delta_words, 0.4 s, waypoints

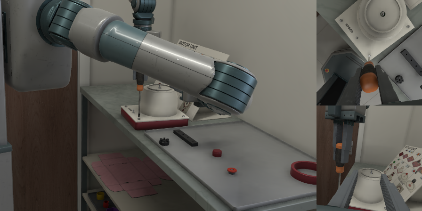R 95 356 1477, -42 5 91, 91 0 42, 50. L -45 351 1545, 0 100 0, 99 0 -15, 29. Base. Camera 554, 2 28 96, 100 -5 0

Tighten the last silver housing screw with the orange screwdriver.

R right 0 tipaway 0 L right 2 ccw 62 close 10 B500500500
